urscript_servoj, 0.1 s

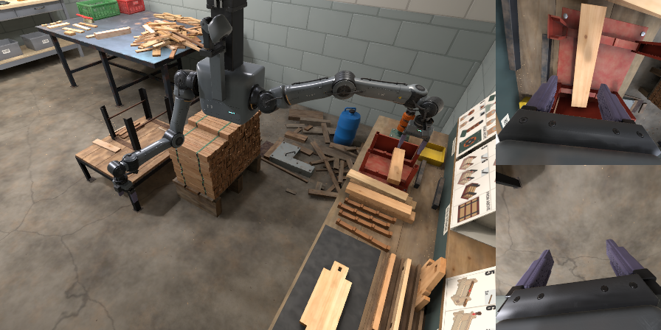R joints 20 4 12 76 0 -96 -13, 536 -357 604, 0 0 -100, 0 100 0, 94. L joints 18 119 -118 37 36 79 -74, -58 902 1005, 0 0 -100, -9 -100 0, 72. Torso joints 270. Base. Camera 1144 676 1746, -67 -33 -66, -45 89 2
servoj([0.3442, 0.0753, 0.2071, 1.3227, -0.0008, -1.6747, -0.2193]) # right
rq_move(0) # right
servoj([0.3154, 2.0832, -2.0620, 0.6491, 0.6226, 1.3742, -1.2854]) # left
rq_move(59) # left
set_torso([0.270])
set_base([0.000, 0.000, 0.0000])

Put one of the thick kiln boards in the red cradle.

servoj([0.2964, 2.0879, -2.0631, 0.6805, 0.6337, 1.3455, -1.2716]) # left
